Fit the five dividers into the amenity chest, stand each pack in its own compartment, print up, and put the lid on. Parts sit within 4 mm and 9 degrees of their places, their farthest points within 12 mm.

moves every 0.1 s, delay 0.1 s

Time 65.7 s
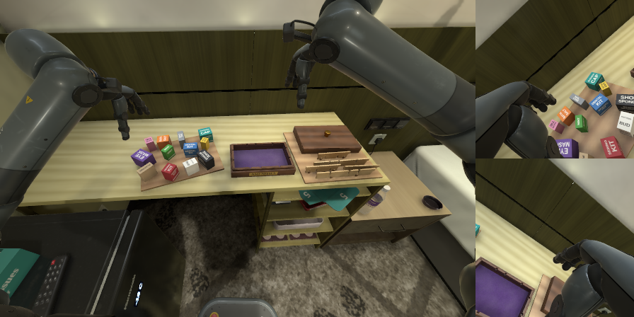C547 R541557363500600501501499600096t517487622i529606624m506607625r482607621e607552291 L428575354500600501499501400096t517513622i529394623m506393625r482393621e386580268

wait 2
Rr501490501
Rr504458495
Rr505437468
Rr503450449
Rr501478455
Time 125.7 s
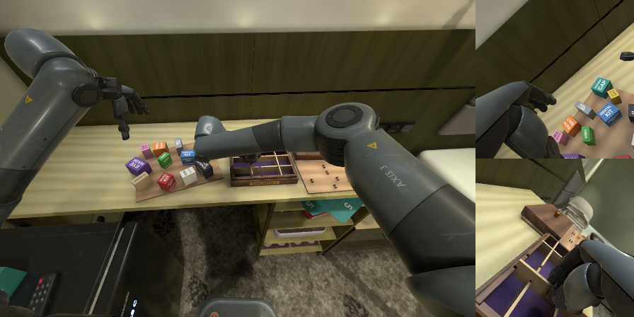C547 R512626365516599503597483516000t516540623i524555624m506554624r486543556e550553311 L428575354500600501499501400096t517513622i529394623m506393625r482393621e386579268

hold
hold
hold
R500500500500501501500e497496501
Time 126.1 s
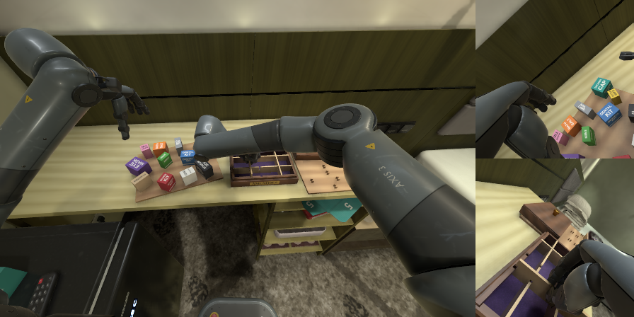C547 R512626365516599503597483516000t516540623i524555624m506554624r486543556e549553311 L428574354500600501499501400096t517513622i529394623m506393625r482393621e385579268

R501500501499502502500e498494500
R501501501499502502500e498495500
R501503500e498498500
R501505500e497498500
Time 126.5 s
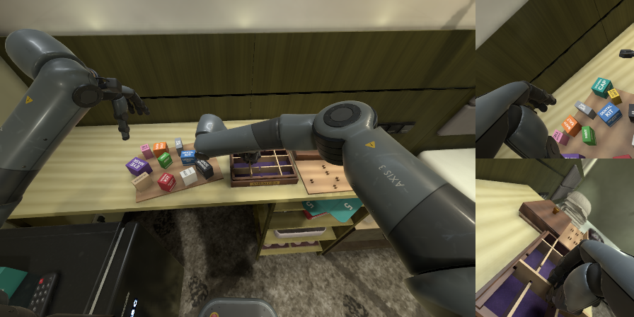C547 R512626366514599502598485514000t516540623i524555624m506554624r486543556e549550311 L428574354500600501499501400096t517513622i529394623m506393625r482393621e385579268

R500507500
R500509499
R501509500
R501508500
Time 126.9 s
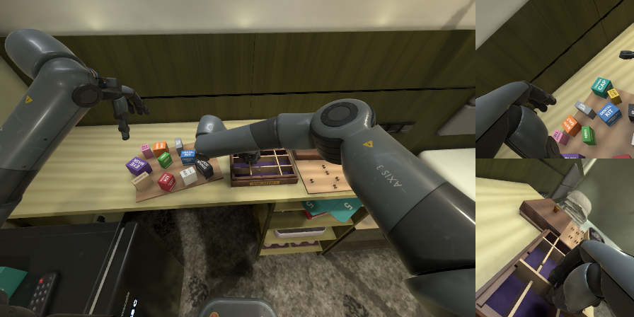C547 R512628365514599502598485514000t516540623i524555624m506554624r486543556e548551311 L428575354500600501499501400096t517513622i529394623m506393625r482393621e385579268

R501508500
R501509500
R501509500
R500509500
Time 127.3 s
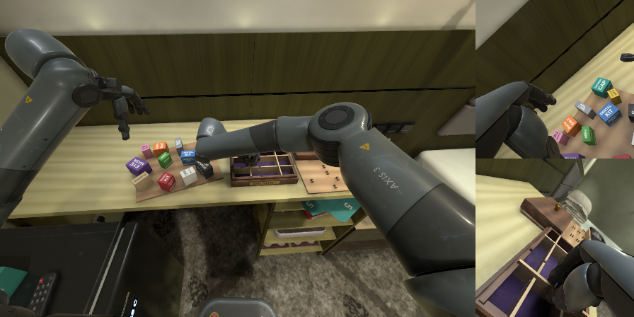C547 R512631366515599502598485514000t516540623i524555624m506554624r486543556e547553311 L428575354500600501499501400096t517513622i529394623m506393625r482393621e385579268

R500509499
R500510500
R500512500
R500513500t506532483i499485493m500484491
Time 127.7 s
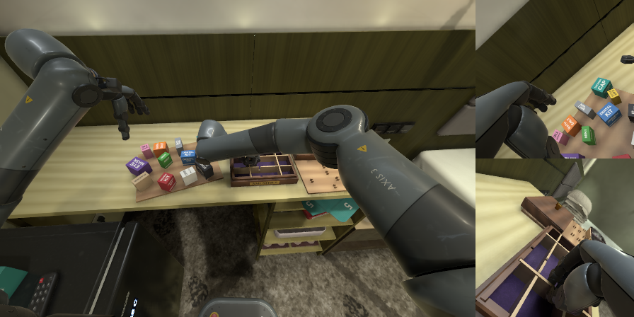C547 R512632366515599503598485514000t516540623i524555624m506554624r486543556e547554311 L428574354500600501499501400096t517513622i529394623m506393625r482393621e385579269

R500501502
R501501501
hold
hold
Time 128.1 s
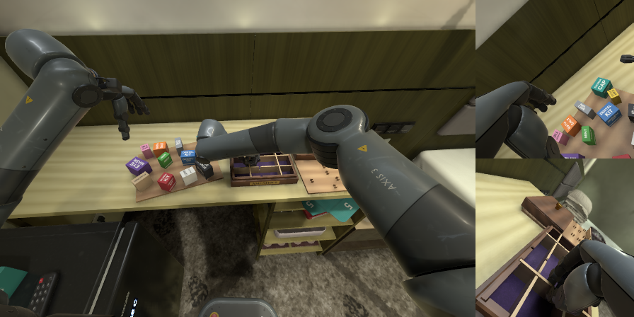C547 R512631365514599502598485514000t516541623i524555624m506554624r486543556e547553310 L428575354500600501499501400096t517513622i529394623m506393625r482393621e385579268

hold
R500502500
Rt504525489i499488496m500487494
R500501499t501509497i500496499m500496498
Rt500499500i500501500m500501500
R500501499t500499500
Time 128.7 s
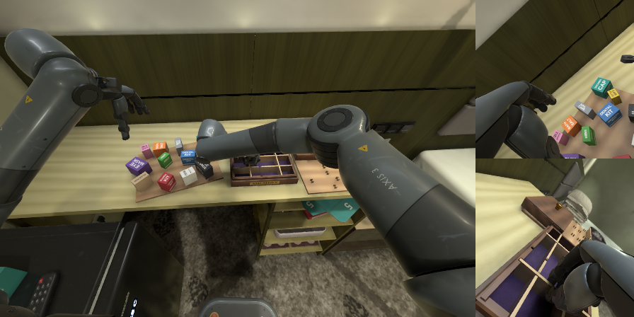C547 R512631366514599502598485514000t516540623i524556624m506555625r486543556e547553311 L428575354500600501499501400096t517513622i529394623m506393625r482393621e385579268

Rt500499500i500502500m500501500
R500500500t500498500i500502500m500502500
R500498500t500495500i500505500m500505500r500499502
R500486500t500494500m500505500r500499505
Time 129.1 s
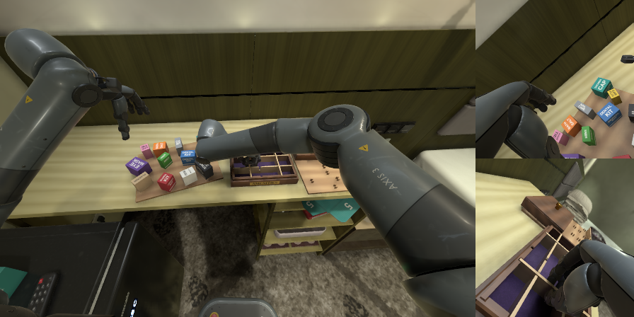C547 R512630365514599502598486514008t516535623i525561624m506559625r487542557e547553311 L428575354500600501499501400096t517513622i529394623m506393625r482393621e385579268

R503473500i500502500r500499505
R516468498500495500500r500499505
R531471496500489500500r500499505
R544482494499484500500t501500500r500499504e554469494
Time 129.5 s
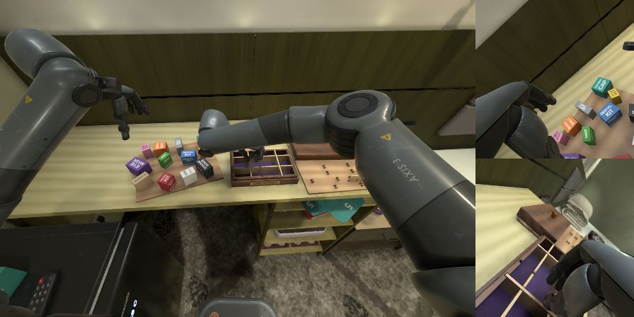C547 R519619365514599503597485522013t516532623i525562624m506562625r487541563e559544311 L428575354500600501499501400096t517513622i529394623m506393625r482393621e386579268

R551493493499480501500r500499503e557473489
R553498492500478501500
R553500491500477500500
R552501491499477500500
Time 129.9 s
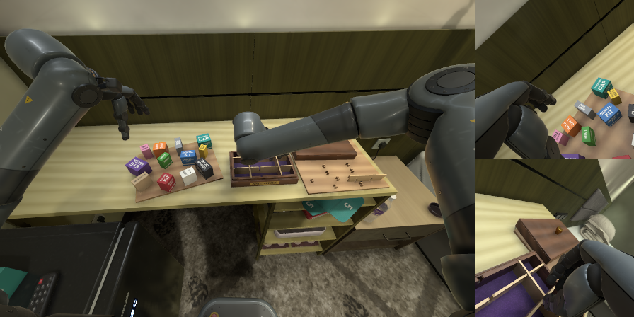C547 R544617361512599508582486555013t517532623i525562624m506562625r487540566e585534304 L428575354500600501499501400096t517513622i529394623m506393625r482393621e385579268

R552501492499478500500e556488464
R553501492500478500500e553491458
R553500492500477500500e551494451
R553500492500477501500e547497445
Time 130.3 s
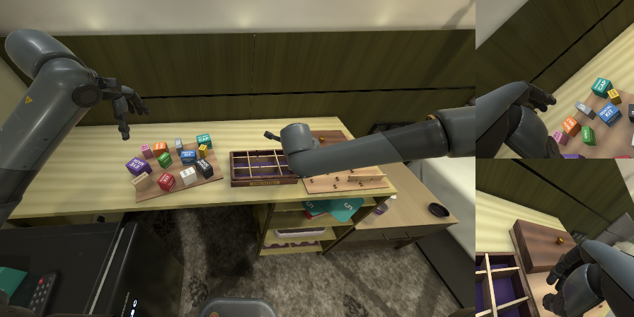C547 R566618358508599511559486580013t517532623i525562624m506562625r487540566e608530286 L428575354500600501499501400096t517513622i529394623m506393625r482393621e385579268

R552500492500478501500e542503441
R552500492500478500500e536509439
R553500492500478500500e527507441
R554500493501477501500e519504444
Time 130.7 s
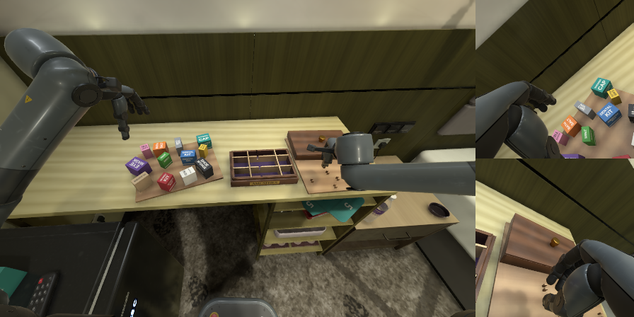C547 R589617355504599513529486595013t517532623i525562624m506562625r487540566e623532260 L428575354500600501499501400096t517513622i529394623m506393625r482393621e385579268

R554501493500477501500e512505453
R553501493500477501500e506502463
R551501493500478501500
R541502495501484500500
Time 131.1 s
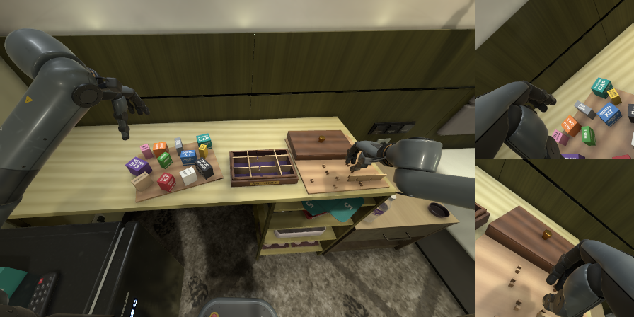C547 R611618352499599514498486599013t517532623i525562624m506562625r487540566e627533244 L428574354500600501499501400096t517513622i529394623m506393625r482393621e385579268

R531505496501489500500
R526506497500491500500
R522509498500493499500
R515516498500496499500
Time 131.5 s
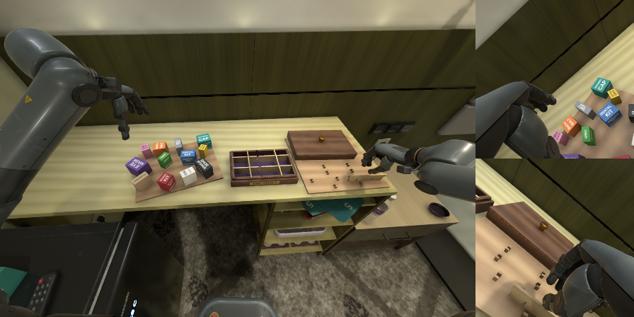C547 R622622351498599514486485598013t517532623i525562624m506562625r487540566e627532243 L428574354500600501499501400096t517513622i529394623m506393625r482393621e385579268

R510518498
R505511498
hold
R500499500
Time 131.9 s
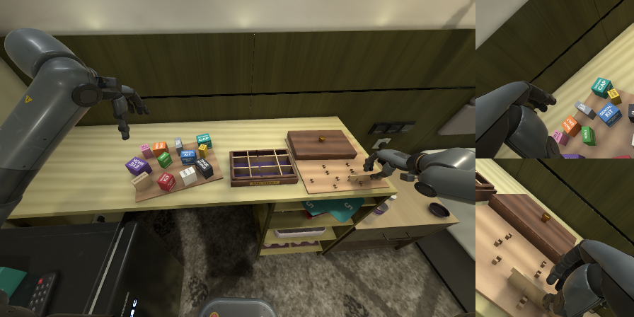C547 R623626350498599514485486598013t517532623i525562624m506562625r487540566e627533245 L428574354500600501499501400096t517513622i529394623m506393625r482393621e385579268

hold
R500501500500499500500
R500504500
R500506500
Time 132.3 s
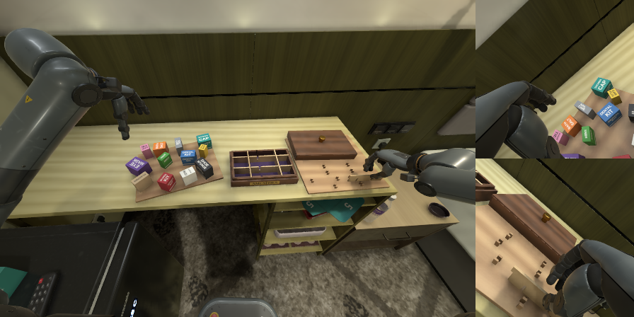C547 R623626351498599514485486598013t517532623i525562624m506562625r487540566e627533246 L428574354500600501499501400096t517513622i529394623m506393625r482393621e385579268

R500508500
R500508500
R499507499
R500505499
